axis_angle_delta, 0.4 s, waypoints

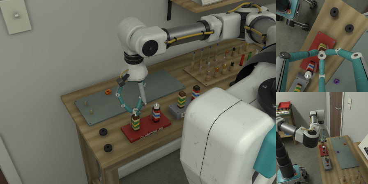R 465 -135 103, -1 0 -100, 99 -15 -1, 19, tips 0 -16 199, 14 8 199, -14 8 199. Camera -102 308 748, 61 -49 -62, -63 -78 -1

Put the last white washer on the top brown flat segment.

position: 0.1 0.0 -1.2; rotation: -0.44 -0.90 0.04 0.6; gripper: 0.5; thumb: 0.0 0.2 -0.1; index: -0.3 -0.2 -0.1; middle: 0.3 -0.2 -0.1
